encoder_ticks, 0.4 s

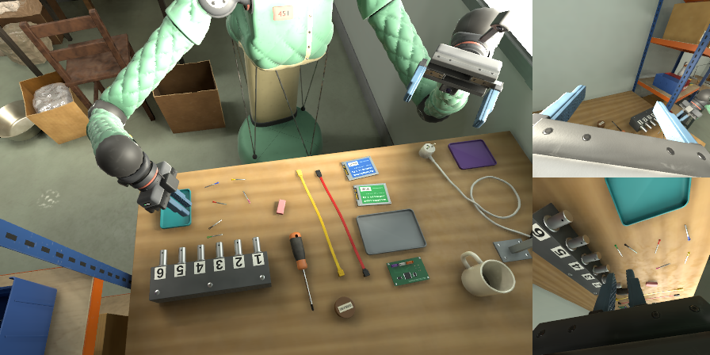R joints 24 57 -1 115 -99 98 -45, 688 -473 135, 30 37 -88, -93 31 -19, 18. L joints 50 21 -18 123 -128 66 8, 767 55 418, 67 -74 -7, -74 -67 -2, 110. Torso joints 561. Camera 1029 -331 815, -47 11 -88, 27 96 -3
2318,2700,2034,3351,921,3158,1540,18,2613,2292,1838,3447,595,2798,2141,110,561

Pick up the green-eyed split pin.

2453,2713,1807,3244,948,3196,1445,18,2613,2292,1838,3449,595,2798,2141,110,562
